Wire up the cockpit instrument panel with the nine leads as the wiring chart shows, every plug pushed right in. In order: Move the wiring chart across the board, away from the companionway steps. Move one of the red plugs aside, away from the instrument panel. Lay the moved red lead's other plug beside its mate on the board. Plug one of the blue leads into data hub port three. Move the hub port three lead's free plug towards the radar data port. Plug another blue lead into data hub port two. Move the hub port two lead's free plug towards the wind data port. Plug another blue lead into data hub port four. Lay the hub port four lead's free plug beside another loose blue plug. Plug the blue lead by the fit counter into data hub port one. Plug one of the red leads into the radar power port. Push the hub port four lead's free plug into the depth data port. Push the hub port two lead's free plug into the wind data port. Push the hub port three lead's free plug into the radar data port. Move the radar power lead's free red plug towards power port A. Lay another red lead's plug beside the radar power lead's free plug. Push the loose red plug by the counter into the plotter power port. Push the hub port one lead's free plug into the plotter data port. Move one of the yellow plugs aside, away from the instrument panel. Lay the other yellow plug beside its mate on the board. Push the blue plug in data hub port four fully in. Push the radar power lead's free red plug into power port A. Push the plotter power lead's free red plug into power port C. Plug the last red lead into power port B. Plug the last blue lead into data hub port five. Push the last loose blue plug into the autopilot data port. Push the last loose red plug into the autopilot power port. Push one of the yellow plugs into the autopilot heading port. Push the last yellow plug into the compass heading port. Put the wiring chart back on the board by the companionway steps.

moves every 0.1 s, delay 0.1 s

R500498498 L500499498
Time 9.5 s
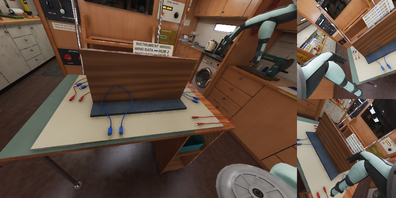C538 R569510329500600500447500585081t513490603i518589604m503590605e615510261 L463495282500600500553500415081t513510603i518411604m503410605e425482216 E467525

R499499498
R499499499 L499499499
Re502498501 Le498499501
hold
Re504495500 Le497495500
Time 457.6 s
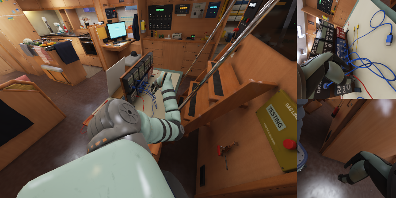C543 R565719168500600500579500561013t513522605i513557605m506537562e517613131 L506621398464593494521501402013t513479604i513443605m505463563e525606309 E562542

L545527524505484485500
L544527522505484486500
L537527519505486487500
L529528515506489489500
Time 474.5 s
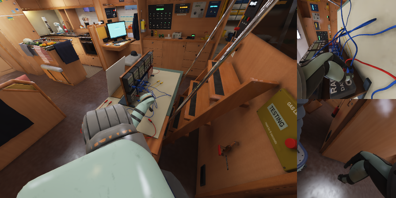C543 R565719168500600500579500561013t513522605i513557605m506537562e517613131 L477637393438574526466504406003t513471605i513448605m505462553e456625302 E562542

L494499505
hold
hold
hold
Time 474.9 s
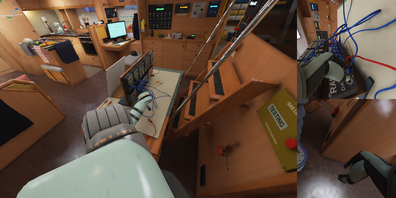C543 R565719168500600500579500561013t513522605i513557605m506537562e517613131 L475637395438574526465504406003t513471605i513448605m505462553e454624303 E562542

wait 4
L501499500
hold
hold
L498499501499500500500
L496499502t502482493i503518493
L494499503498501500500
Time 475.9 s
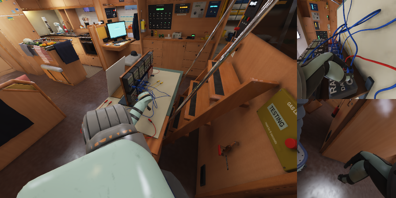C543 R565719168500600500579500561013t513522605i513557605m506537562e517613131 L474638395438574526465503406003t513471605i513448605m505462553e454624303 E562542

L492499504497501500500
L492499503497500500500
L493499502
L495499502
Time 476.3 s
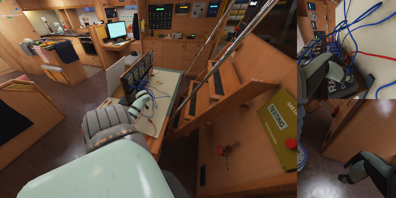C543 R565719168500600500579500561013t513522605i513557605m506537562e517613131 L471638396438575523465500406003t513471605i513448605m505462553e453623305 E562542

L496499502
L496499502
L496499501
hold
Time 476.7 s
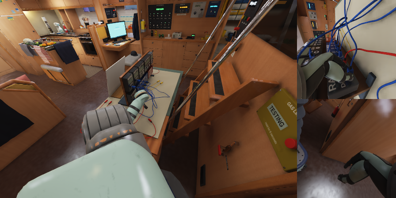C543 R565719168500600500579500561013t513522605i513557605m506537562e517613131 L469638397438575523465500406001t513470604i513450605m506462553e451623305 E562542

hold
hold
Lt502474488i505525488
L498500500t504465479i507534479
L496501500t505464479i508534479
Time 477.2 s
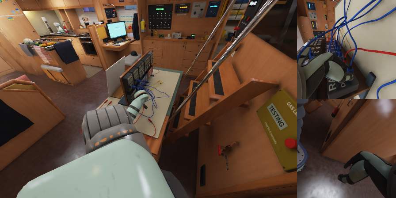C543 R565719168500600500579500561013t513522605i513557605m506537562e517613131 L469638397438575523465500406002t513470604i513449605m506462553e451623305 E562542

L494500501
L492500502i507535478
L491500502
L490500502
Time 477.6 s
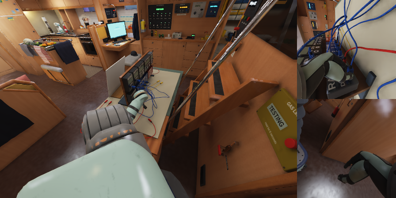C543 R565719168500600500579500561013t513522605i513557605m506537562e516613131 L468638397439575523464500407002t514470604i513449605m505462553e450622305 E562542

L489500502
L489501502
hold
L492501502
